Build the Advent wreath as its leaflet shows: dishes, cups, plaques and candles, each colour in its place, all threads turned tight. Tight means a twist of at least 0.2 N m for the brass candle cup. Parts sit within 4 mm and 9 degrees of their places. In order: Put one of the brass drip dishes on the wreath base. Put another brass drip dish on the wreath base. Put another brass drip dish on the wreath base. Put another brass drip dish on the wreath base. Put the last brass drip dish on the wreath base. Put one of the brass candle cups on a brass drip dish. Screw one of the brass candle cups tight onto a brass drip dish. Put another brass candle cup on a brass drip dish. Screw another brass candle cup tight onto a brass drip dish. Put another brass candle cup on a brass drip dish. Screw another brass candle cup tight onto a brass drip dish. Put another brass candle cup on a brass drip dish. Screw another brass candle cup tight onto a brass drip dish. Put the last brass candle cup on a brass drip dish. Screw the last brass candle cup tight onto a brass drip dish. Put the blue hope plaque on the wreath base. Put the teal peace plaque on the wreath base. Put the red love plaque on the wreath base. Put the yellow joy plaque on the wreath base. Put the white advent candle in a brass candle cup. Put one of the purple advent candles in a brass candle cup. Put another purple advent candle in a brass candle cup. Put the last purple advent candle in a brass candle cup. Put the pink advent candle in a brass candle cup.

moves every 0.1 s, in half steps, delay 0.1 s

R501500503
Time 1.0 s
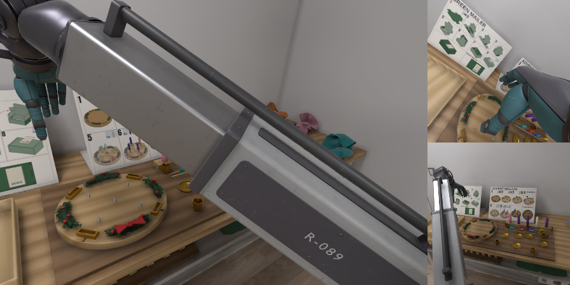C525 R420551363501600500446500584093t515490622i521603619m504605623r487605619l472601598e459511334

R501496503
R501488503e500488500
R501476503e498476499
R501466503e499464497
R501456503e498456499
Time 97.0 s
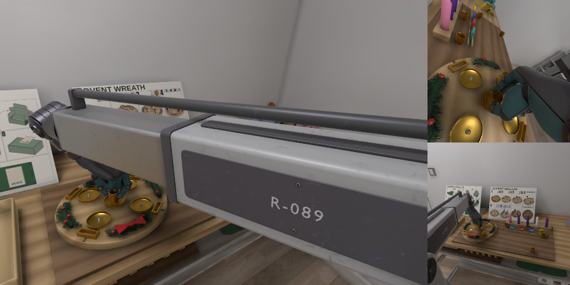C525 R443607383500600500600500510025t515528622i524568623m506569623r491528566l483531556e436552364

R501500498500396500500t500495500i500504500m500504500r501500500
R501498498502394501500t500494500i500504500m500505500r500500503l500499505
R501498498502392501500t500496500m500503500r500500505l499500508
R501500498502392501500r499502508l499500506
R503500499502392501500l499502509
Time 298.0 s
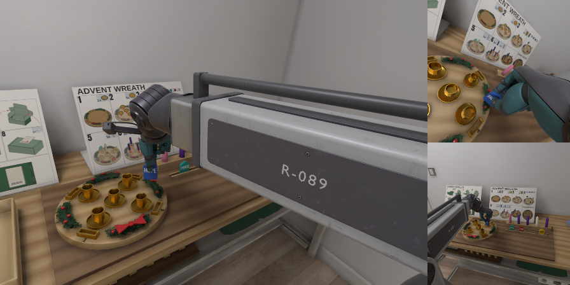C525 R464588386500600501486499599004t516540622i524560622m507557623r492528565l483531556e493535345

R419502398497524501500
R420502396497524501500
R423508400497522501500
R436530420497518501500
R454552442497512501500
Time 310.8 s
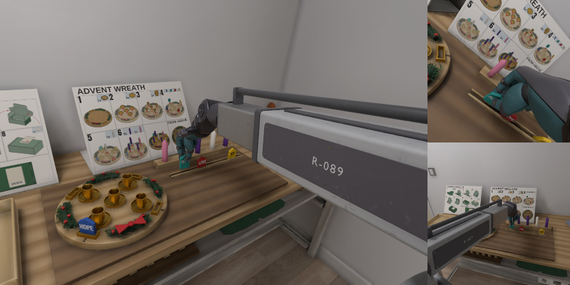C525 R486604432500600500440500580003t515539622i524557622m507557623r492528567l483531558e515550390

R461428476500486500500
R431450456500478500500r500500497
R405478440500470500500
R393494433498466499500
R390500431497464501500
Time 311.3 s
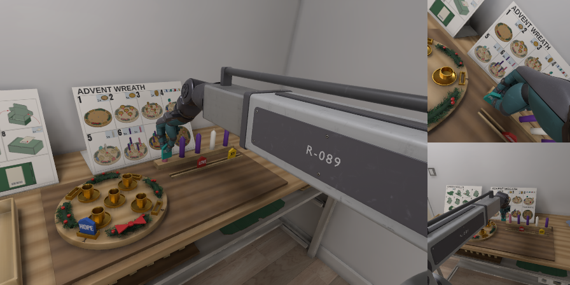C525 R469592421501600501426500567003t515539622i524557622m507557623r492528565l483531556e506538385

R390502431499464502500
R393502433499464502500
R393502433499464502500
R393502433499464502500
R393502433499464502500
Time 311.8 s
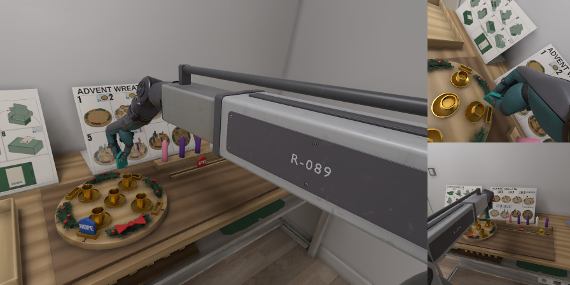C525 R439592403501600501408500539003t515539622i524557622m507557623r492528565l483531556e484538377

R397504435499466502500
R409518445499470502500
R430534458499478502500
R457542474499486502500
R482538491
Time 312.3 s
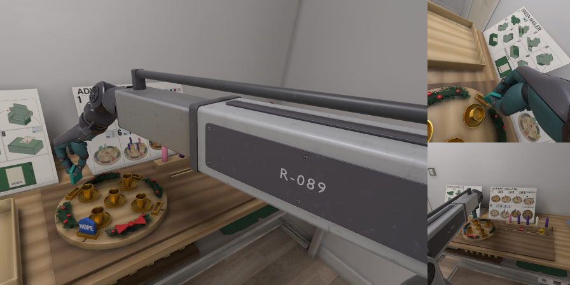C525 R415597388501600501401500513003t515539622i524557622m507557623r492528565l483531556e463541371

R496524500
hold
hold
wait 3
R503498502t502512495m499492496r500501498
hold
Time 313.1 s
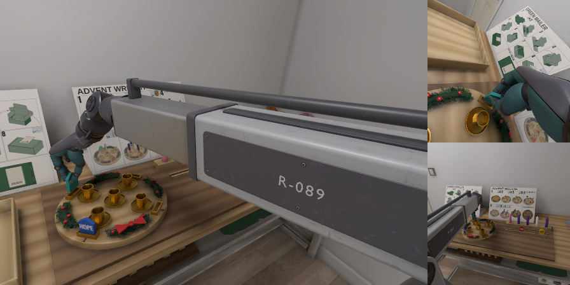C525 R414601387500600500401500512003t515539622i524557622m507557623r492528565l483531556e460546371

hold
hold
hold
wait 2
R502500501500498500500
R500504500500496500500
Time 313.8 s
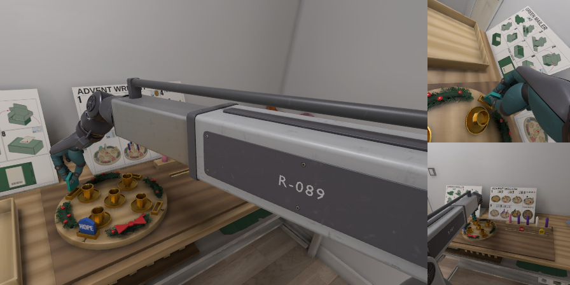C525 R414601387500600500401500512003t516538622i524557622m506556623r492529564l483531556e461546371

R500506500498496499500
R500508500
R501510503
R501510503
R502510501
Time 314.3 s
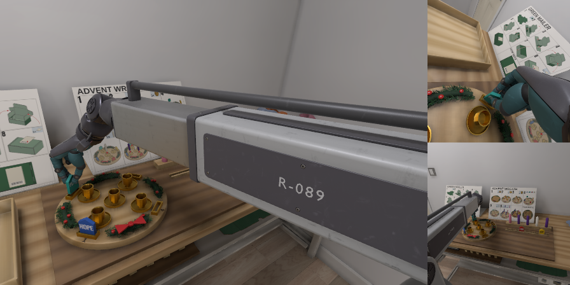C525 R414603387500600500401500510003t516538622i524557622m506556623r492529564l483531556e460547372

R502510501
R502510501
R502512501
R501498503
R501496503
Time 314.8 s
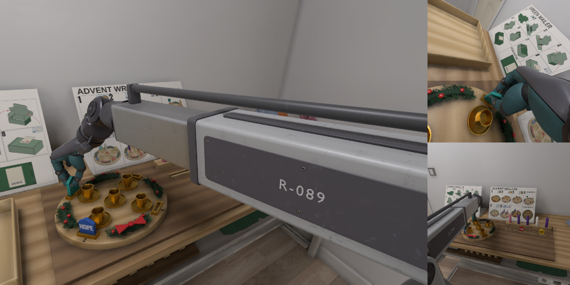C525 R414604387500600500401500510003t516538622i524557622m506556622r492529564l483531556e460549372

hold
hold
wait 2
R502492501
R502488501t500512496m500494498
R502490501
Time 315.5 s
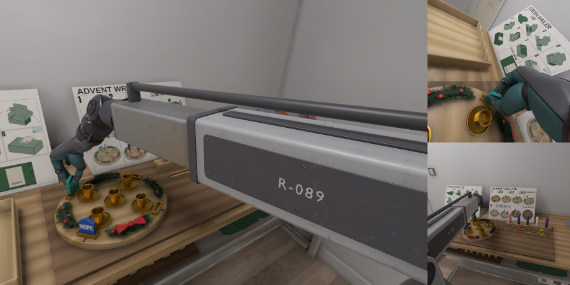C525 R414603387500600500401500510003t516538622i524557622m506556622r492529564l483531556e460548372

hold
hold
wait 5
R501504503
R501506503500502500500
R501508503
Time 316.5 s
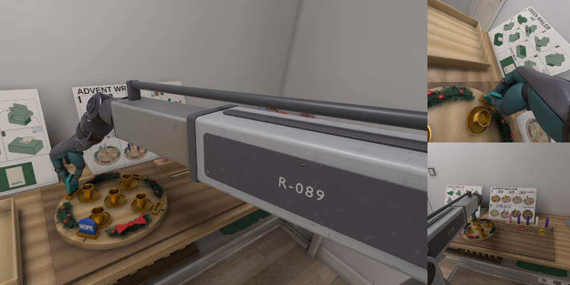C525 R414602387500600500401500510003t515538622i524557622m507557623r492529564l483531556e460547372

R502508501
R502508501
R502506501
R501506503
R501508503
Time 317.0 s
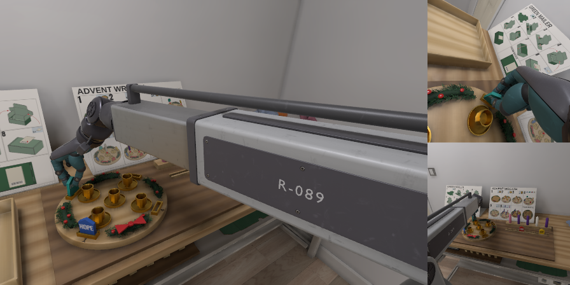C525 R414604387500600500401501511004t515538622i524557622m507557623r492529564l483531556e460549371

R502508501
R502508501
R502506501
R501506503
hold
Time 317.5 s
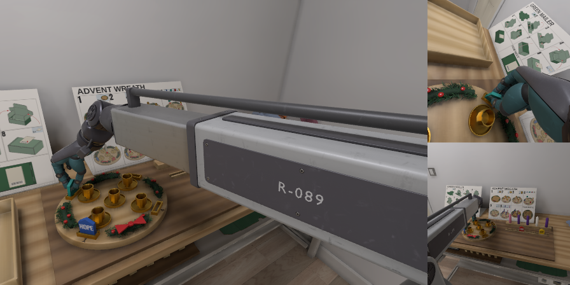C525 R414607387500600500401500511003t515538622i524557622m507557623r492529564l483531556e460551372

Rm499493496
hold
hold
Rt500506498i499497500m500496499r500500499
Rt501500500i501500500m500500501r500500499l500500499
Rt500499500i500501500r499500500l499500500
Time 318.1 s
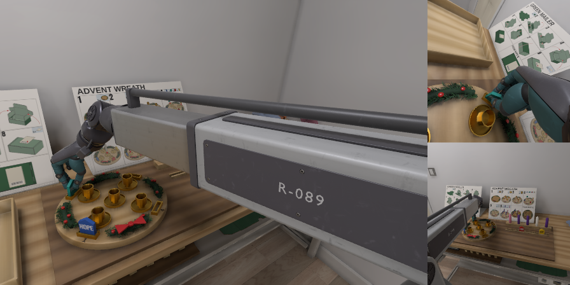C525 R414607387500600500401500511004t515538622i524558622m506557623r492529564l483531556e460551372

Rt500499500m500501500r499500500l500500501
R502500501t500499500i500502500m500501499r500500501l500500501
R502498501i500504500r501500500l501500500
R502488501t500495499i501507500m500505499l501500501
R502478501t500491499i500510500m500509500r500500503l500500505
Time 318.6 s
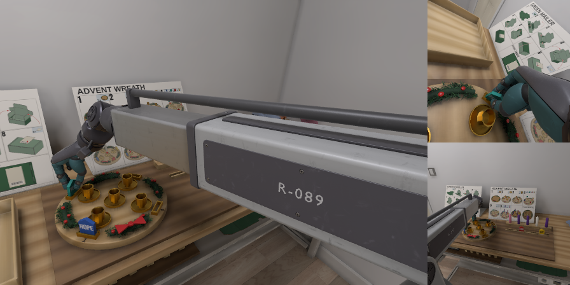C525 R414607387501600500401501511008t516536623i524560622m506559623r492529565l483531556e460551372

R502468501i500509500r499501510l500500509
R502464504t499495500l500500510
R514464511500504500500i499502500l500500505
R530470520500508500500i499499501r499502504l500500502
R554482535499514502500r500501503l500501502
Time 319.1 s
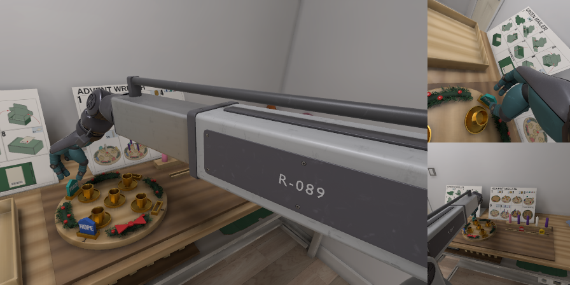C525 R415599388500600500401500512027t515528622i524571622m506567623r492530574l483531566e461544372

R574494547499518502500i500497500
R592498560500524500500l500501504
R599500564501526498500
R602502567500528500500
R603502569500528500500
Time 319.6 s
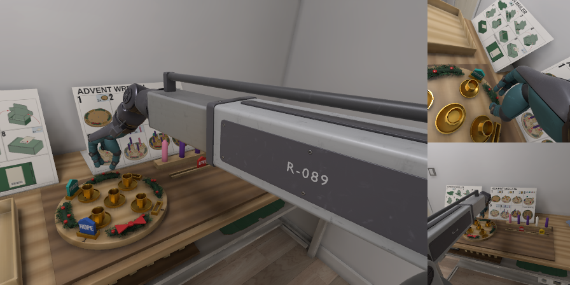C525 R435596401500600500405500530025t515527622i524568623m506568623r492531578l482532569e479542377

R603502569501528498500
R604502568501528498500
R604500568501528498500
R604500568501528498500
R604502568500528500500
